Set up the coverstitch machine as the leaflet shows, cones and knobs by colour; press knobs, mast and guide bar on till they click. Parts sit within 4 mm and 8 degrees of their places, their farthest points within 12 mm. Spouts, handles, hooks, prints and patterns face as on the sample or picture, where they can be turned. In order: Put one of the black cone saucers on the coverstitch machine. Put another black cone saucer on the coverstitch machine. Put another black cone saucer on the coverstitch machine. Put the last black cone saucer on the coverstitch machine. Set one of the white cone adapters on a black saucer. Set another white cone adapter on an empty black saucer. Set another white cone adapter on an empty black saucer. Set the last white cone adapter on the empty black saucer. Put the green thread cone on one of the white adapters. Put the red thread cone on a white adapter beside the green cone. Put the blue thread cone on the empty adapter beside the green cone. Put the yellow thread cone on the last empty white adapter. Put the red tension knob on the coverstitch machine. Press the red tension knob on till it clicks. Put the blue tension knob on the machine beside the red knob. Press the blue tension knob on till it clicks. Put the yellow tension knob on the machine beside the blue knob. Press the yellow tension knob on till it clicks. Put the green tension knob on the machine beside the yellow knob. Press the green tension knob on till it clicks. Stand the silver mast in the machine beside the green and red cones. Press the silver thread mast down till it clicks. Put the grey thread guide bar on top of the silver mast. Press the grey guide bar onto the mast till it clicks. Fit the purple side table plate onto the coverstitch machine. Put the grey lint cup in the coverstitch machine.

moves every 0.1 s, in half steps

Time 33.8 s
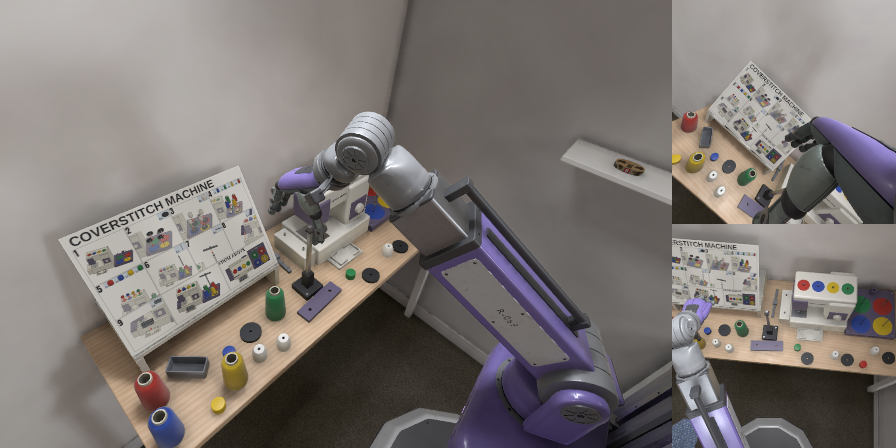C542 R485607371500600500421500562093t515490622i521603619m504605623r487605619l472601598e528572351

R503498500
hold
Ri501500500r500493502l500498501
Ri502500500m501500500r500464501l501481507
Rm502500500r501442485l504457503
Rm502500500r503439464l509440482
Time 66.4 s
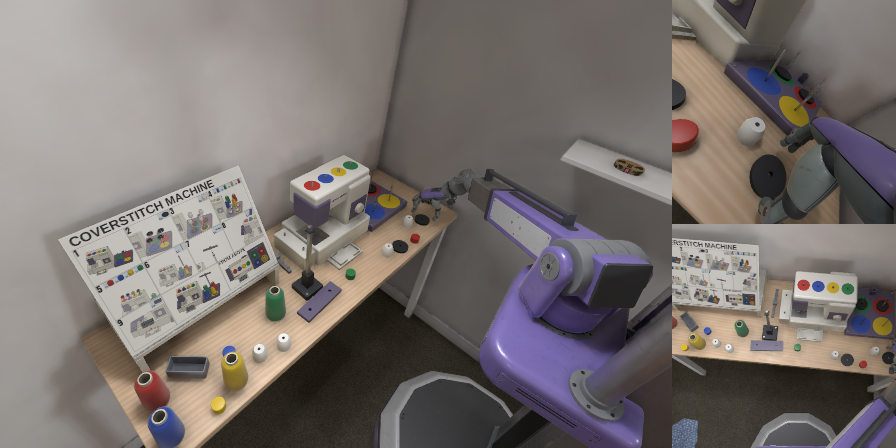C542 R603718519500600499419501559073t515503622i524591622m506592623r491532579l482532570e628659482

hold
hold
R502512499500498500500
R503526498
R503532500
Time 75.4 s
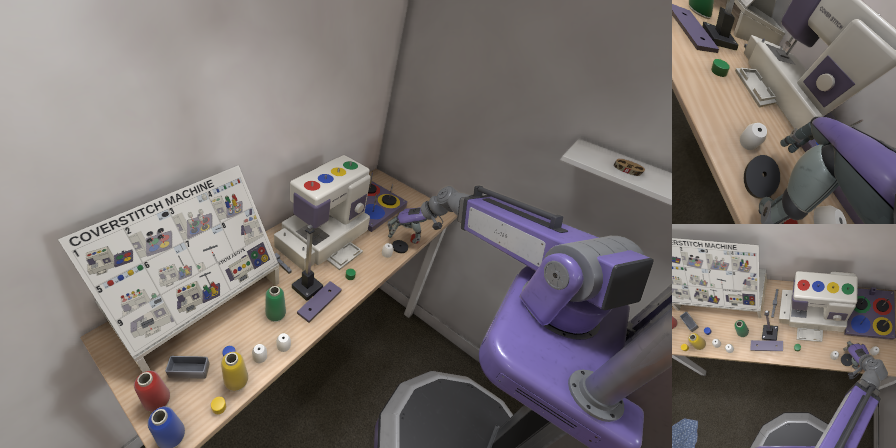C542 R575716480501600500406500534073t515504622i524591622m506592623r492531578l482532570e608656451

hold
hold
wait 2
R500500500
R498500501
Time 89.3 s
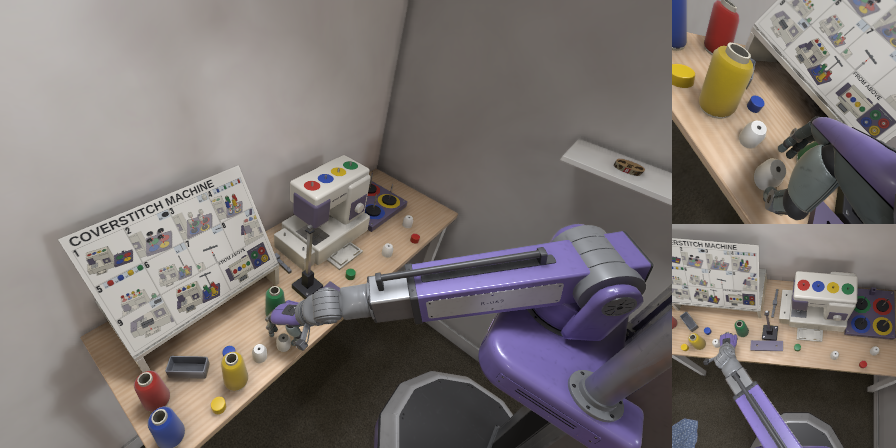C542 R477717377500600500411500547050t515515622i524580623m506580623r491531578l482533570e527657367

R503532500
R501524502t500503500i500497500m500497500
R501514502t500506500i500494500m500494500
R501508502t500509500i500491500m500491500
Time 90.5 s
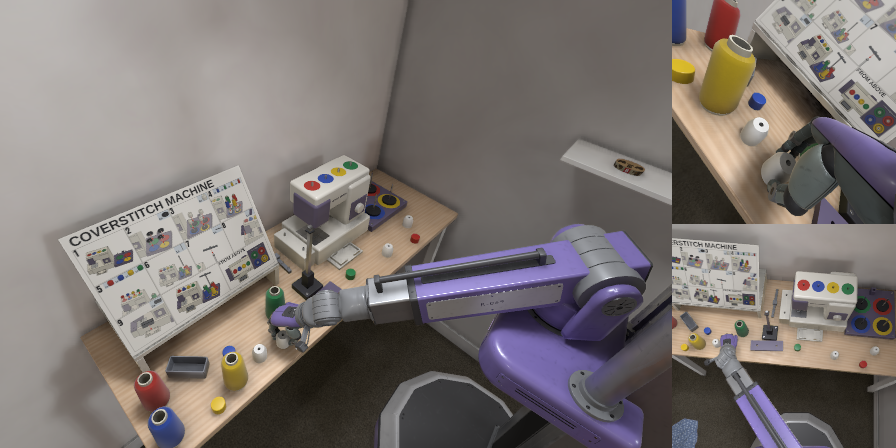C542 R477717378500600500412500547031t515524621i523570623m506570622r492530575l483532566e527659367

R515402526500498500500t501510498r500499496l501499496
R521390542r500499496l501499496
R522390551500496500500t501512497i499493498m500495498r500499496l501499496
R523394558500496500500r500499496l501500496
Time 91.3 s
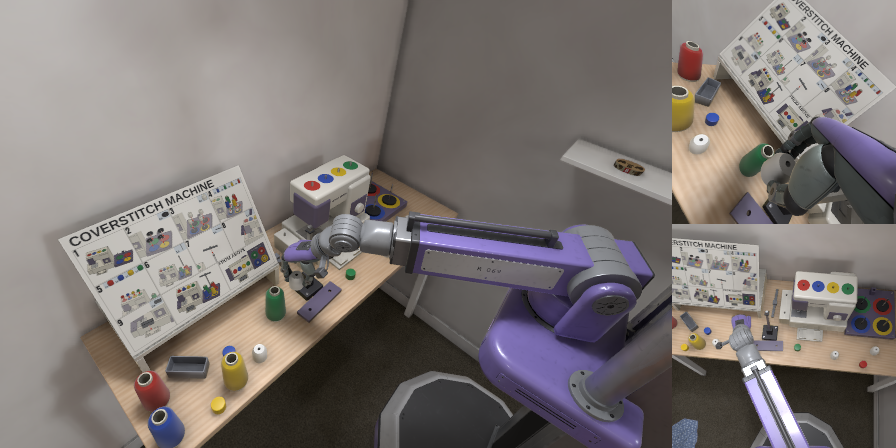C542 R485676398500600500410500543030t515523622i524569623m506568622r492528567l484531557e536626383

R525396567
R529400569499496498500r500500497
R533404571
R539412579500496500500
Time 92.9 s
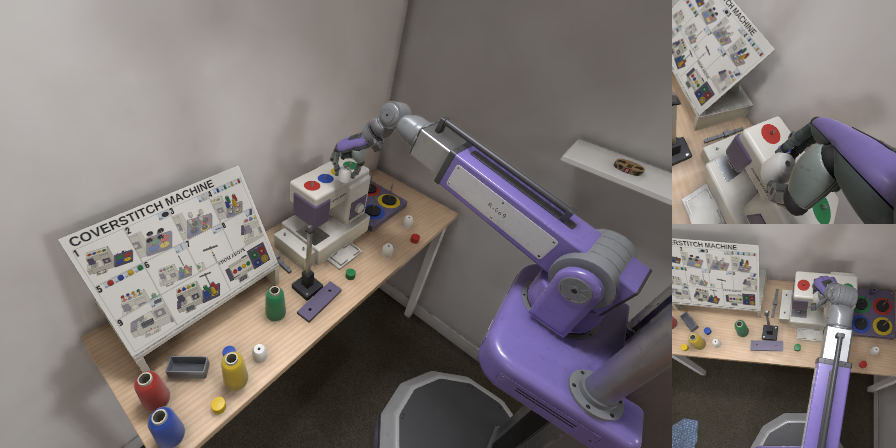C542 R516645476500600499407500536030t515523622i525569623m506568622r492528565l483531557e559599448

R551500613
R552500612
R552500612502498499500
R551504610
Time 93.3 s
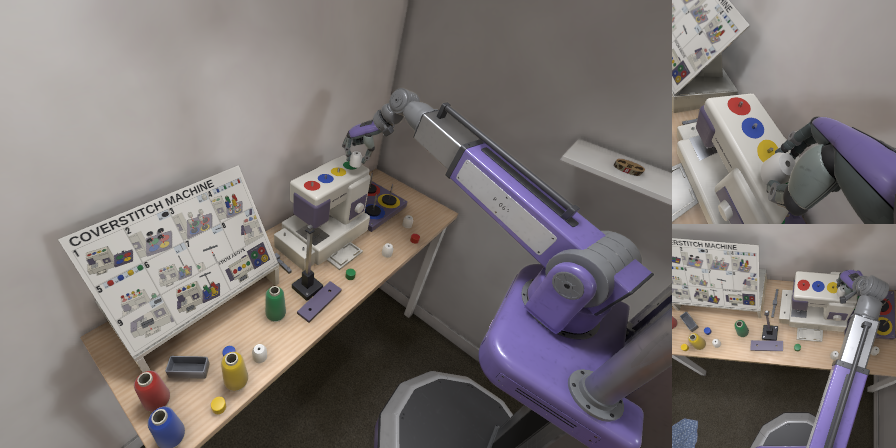C542 R526645498500600499406500535030t515523622i525569623m506568622r492528565l483531557e565599468

R549510611
R545524609
R540540606
R530560596501498502500
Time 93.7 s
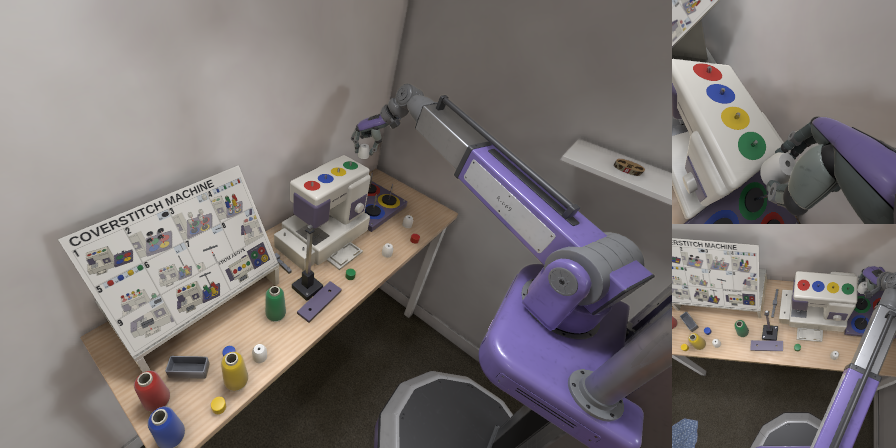C542 R534651519500600499406500535030t515523622i525569623m506568622r492528565l483531557e571603489

R518578585
R506594569
R496604557
R493608546502500499500
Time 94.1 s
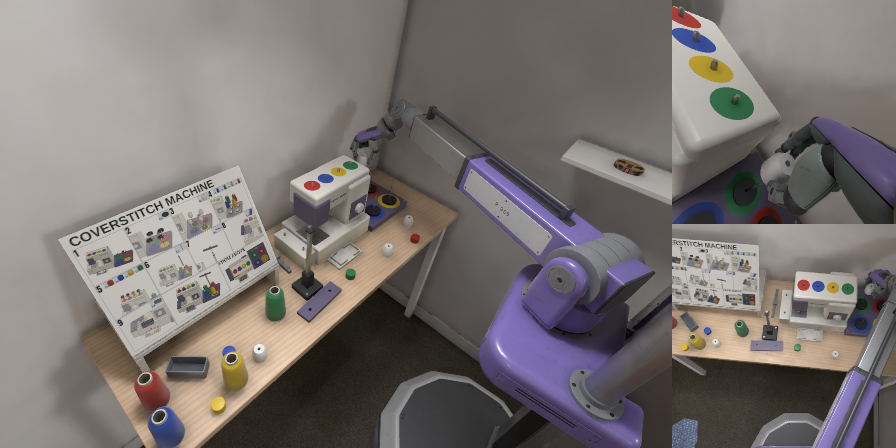C542 R534670533499600499406500534030t515523622i525569623m506568622r492528565l483531557e572618503

R491608540t503512497i498492498m500496499r500501498
R494594528
R497574515
R501544504
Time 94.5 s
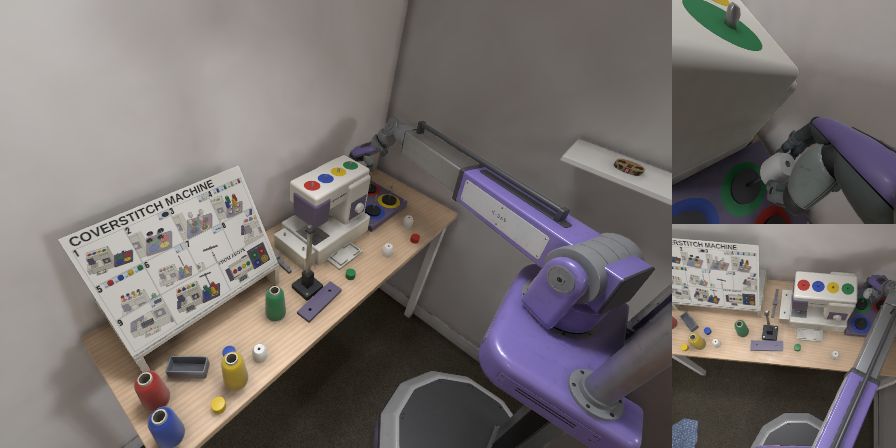C542 R533688538500600499406500534030t516523622i524569623m506568622r492529565l483531557e571634509

hold
hold
hold
Rt500512497i499492499
hold
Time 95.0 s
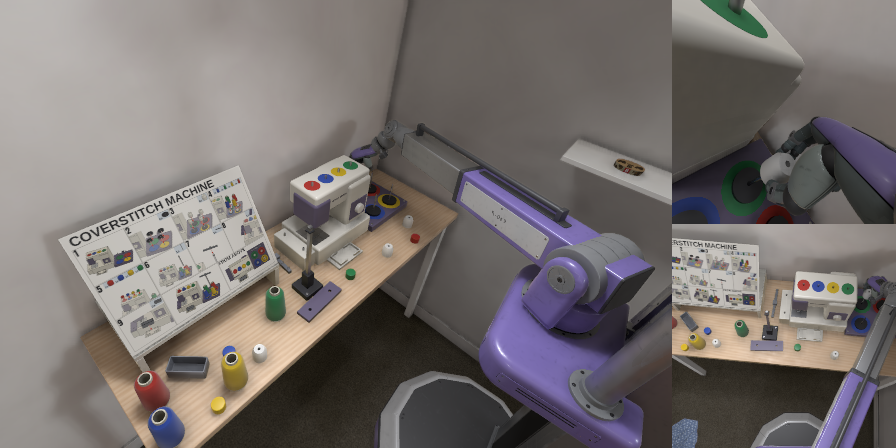C542 R533689538500600500406500534030t516523622i524569623m506568622r492529565l483531557e571636509

R500496497
hold
hold
hold
R502508499500498503500
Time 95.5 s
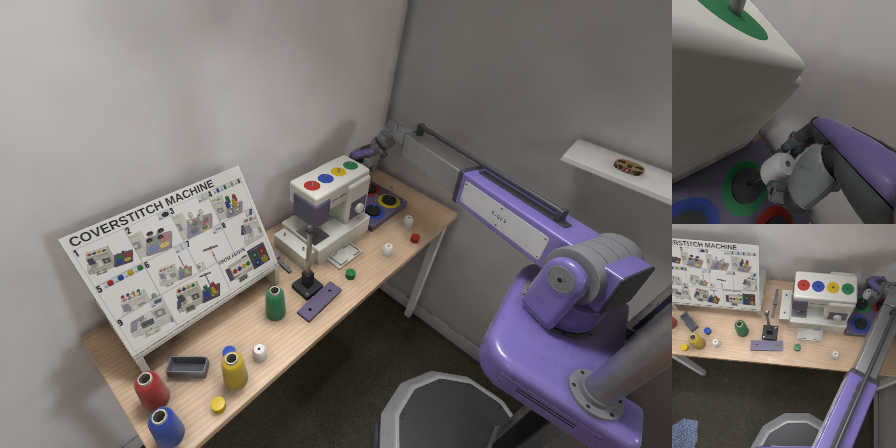C542 R533689538500600500406500534030t515523622i524569623m506568623r492529565l483531557e570636509

R500518500
R500526500
R500528500
R502538499
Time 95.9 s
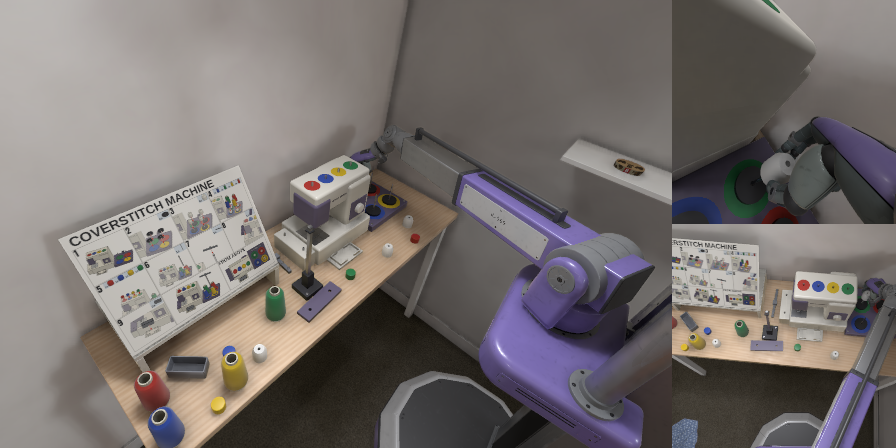C542 R533694538499600499406499533030t515523622i524569623m506568623r492529565l483531557e571640510

R502552499
R502564499
R502570499
R502558499
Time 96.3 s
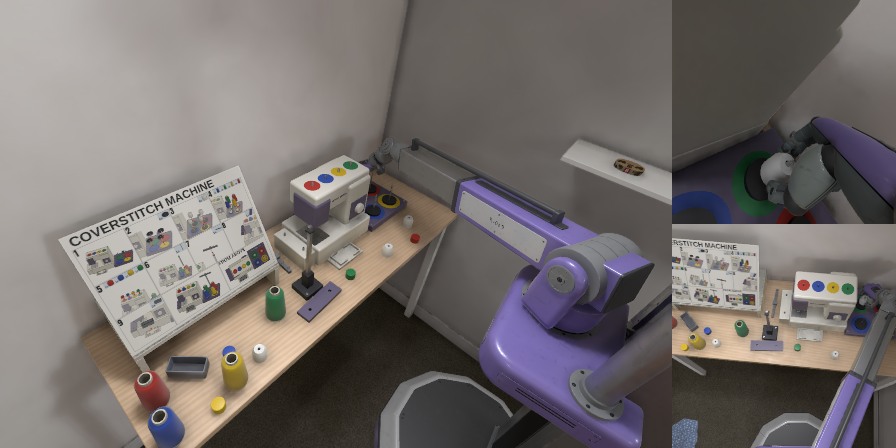C542 R533707538499600499406499533030t515523622i524569623m506568623r492529565l483531557e571651510

R502542499t501509498i499494499m500497499l501500500
R502520499t500503500i500498500m500499500r500500499l500499500
R500510497t500499500i500501500m500501500r500500501l500500501
Rr500500501l500500501
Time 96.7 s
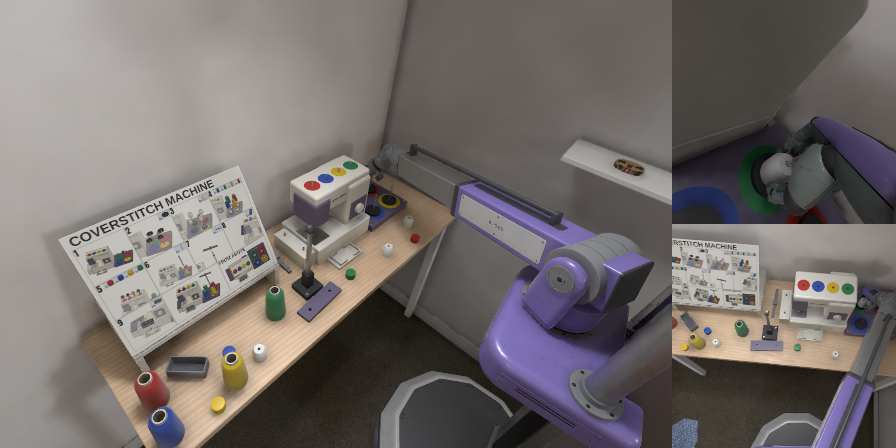C542 R533712538499600500406499533033t515522622i524570623m506569623r492529565l483531557e571656510

Rt500499500i500501500m500501500r499500500
Ri500501500m500501500r500500499
Rt500497500i500503500m500503500
Rt500494500i500508500m500508500r500500503l500500503
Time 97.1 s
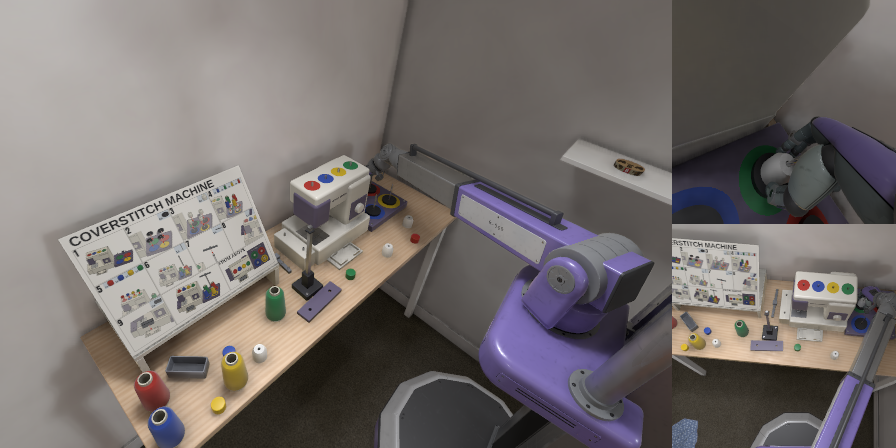C542 R533712538499600500406499533037t515520622i524572623m506572623r492529565l483531557e571656510

Rt500495500i500507500l500499506
Rt500498500r499502509l499500509
R502494499l500500505
R502476499r499502506l500501503
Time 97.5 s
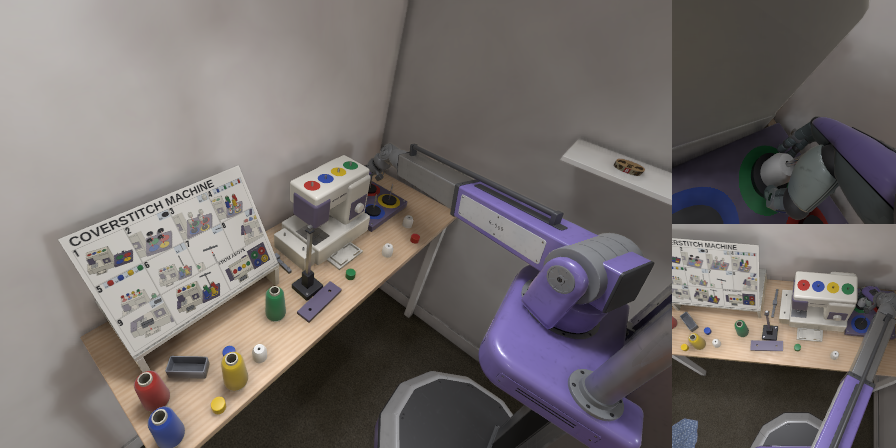C542 R533711538499600500406499533046t515517622i524578623m506578623r492530574l482531565e571656510

R502450499t500499500i500501500m500502500l500501502
R502420496t500498500r500501503l500502506
R505398493500502500500i500501500
R508384484500504500500l500501504
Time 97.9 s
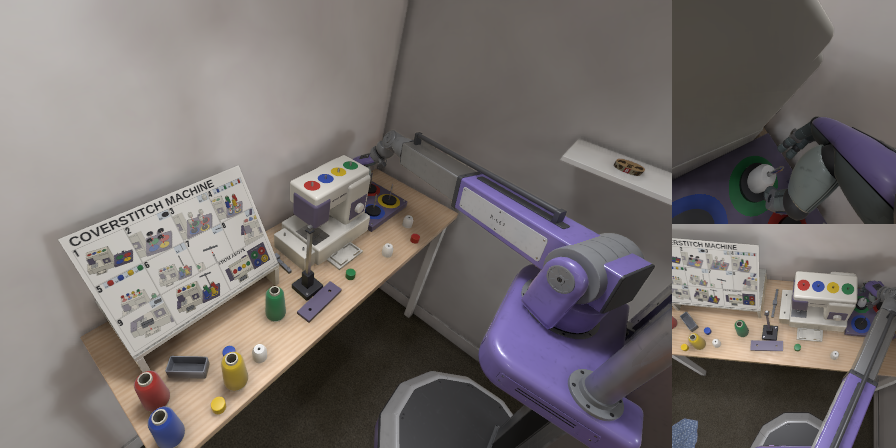C542 R533696537499600500406499534049t515515622i524579623m506580623r491532578l482532570e571644509

R511380476501506502500
R512378467501506502500
R512378463500506503500
R509382457498506501500
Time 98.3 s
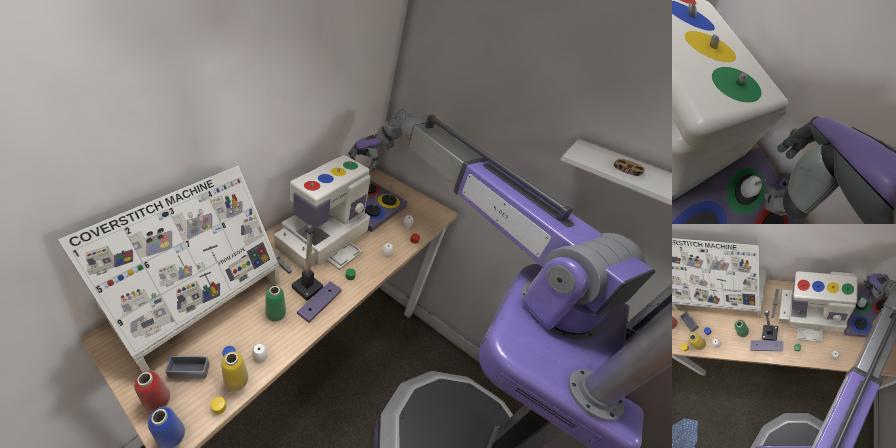C542 R535672531498600500408498538050t515515622i524579623m506580623r491532578l482532570e573625502

R505386451500506500500
R495396438500506500500
R482412425500506500500
R467434409498506501500
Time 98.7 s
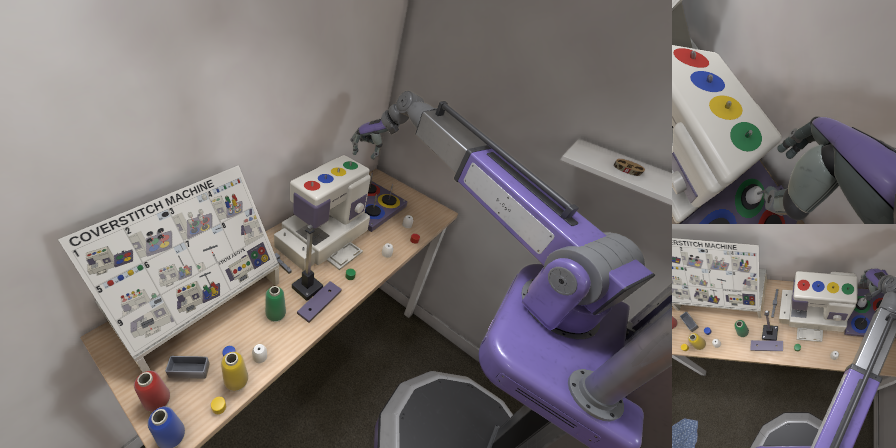C542 R533653519498600501409498542050t515515622i524579623m506580623r491532578l482532570e573608490

R457452397
R452472390500502500500
R449486387500502500500
R448496386500502500500
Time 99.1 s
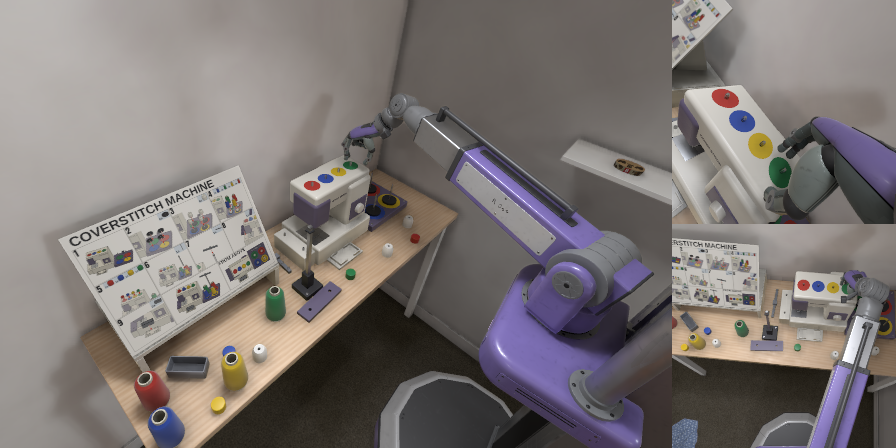C542 R524649497498600501410498544050t515515622i524579623m506580623r491532578l482532570e566602470

R448502386500502500500
R451504386499502498500
R451506386
R448506386498502501500
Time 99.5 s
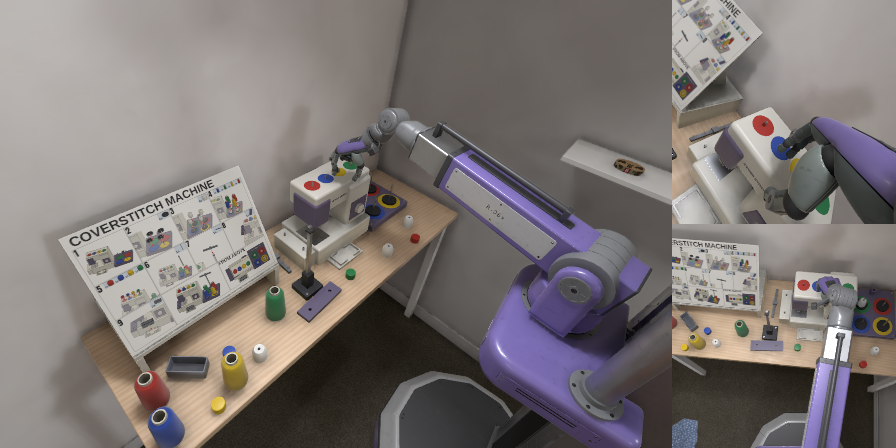C542 R514650475499600501411499545050t515515622i524579623m506580623r491532578l482532570e559603449

R448508386500504500500
R449510387
R451510389500502500500
R448512388498502501500
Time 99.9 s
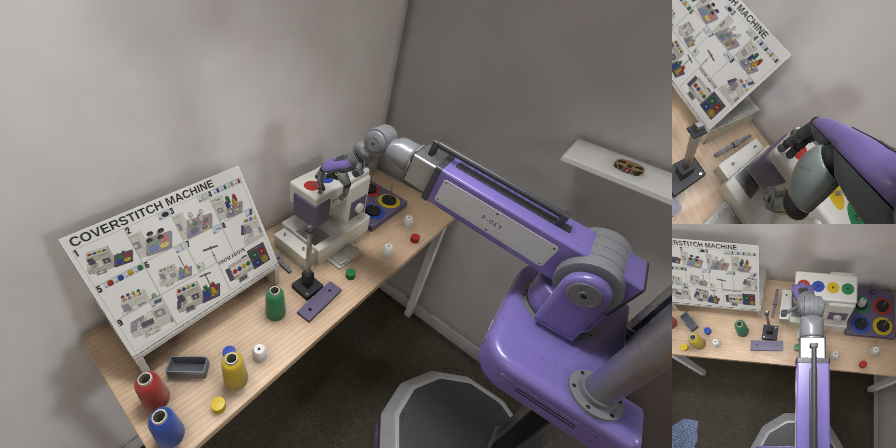C542 R504652453499600501412498547050t515515622i524579623m506580623r491532578l482532570e551605429

R448514388
R446518390497502500500
R445522391499504498500
R444528394
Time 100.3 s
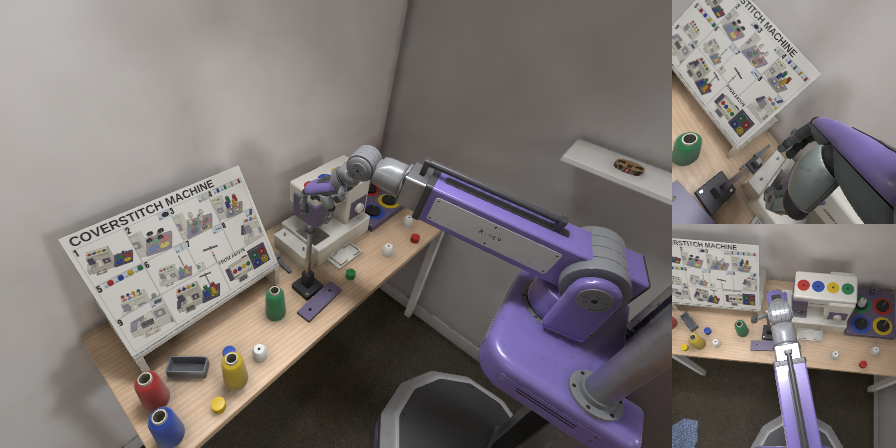C542 R493656431500600501413500549050t515515622i524579623m506580623r491532578l482532570e543608411

R444534396500502500500
R447546400498502501500
R450556404498504501500
R453564407498504501500
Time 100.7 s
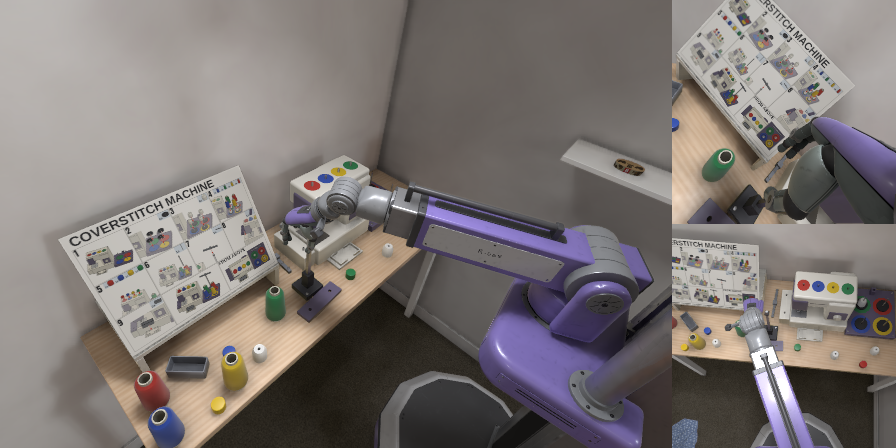C542 R482666411500600501414500551050t515515622i524579623m506580623r491532578l482532570e533615395

R457570409498504501500
R459574412500504500500
R462576413500506500500
R462578413
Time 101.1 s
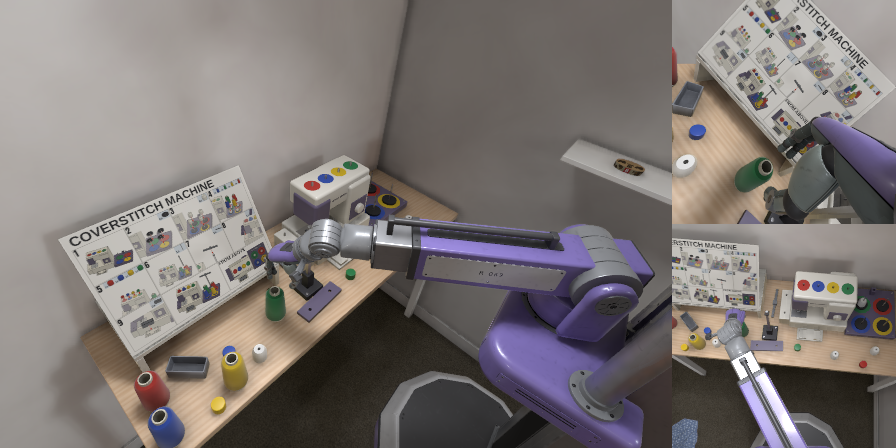C542 R474681394500600501416500554050t515515622i524579623m506580623r491532578l482532570e525627380

R463578414498504501500
R462580416498504501500
R463582417498506501500
R465584420498506501500
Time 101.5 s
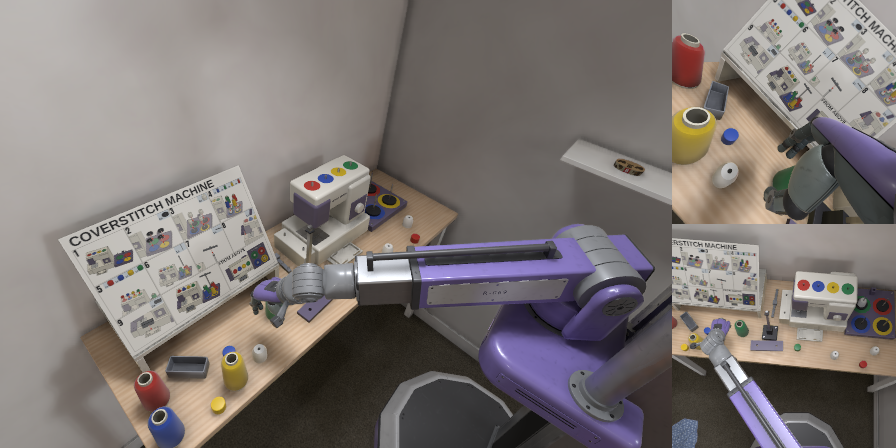C542 R466697377500600501418499557050t515515622i524579623m506580623r491532578l482532570e517640366

R469582428
R479574450
R488560471499502498500
R497534490
